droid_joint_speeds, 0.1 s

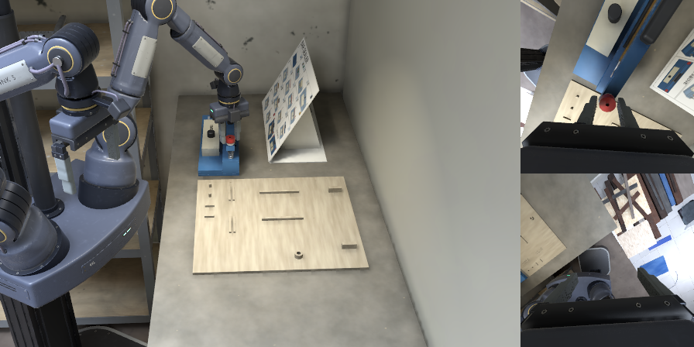R joints -19 8 3 64 -21 114 14, 380 -230 520, 0 0 -100, 0 -100 0, 110. L joints 42 11 -21 110 -8 42 86, 224 529 135, 0 -1 -100, 60 80 -1, 37. Torso joints 594. Base. Camera 1055 -919 1138, -37 74 -56, 89 45 0

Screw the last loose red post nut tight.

[0.00, 0.00, 0.00, 0.00, 0.00, 0.00, 0.00, 0.00, -0.40, 0.02, -0.40, 0.04, 0.01, -0.05, 2.16, 0.66, 0.000, 0.000, 0.000, 0.00]
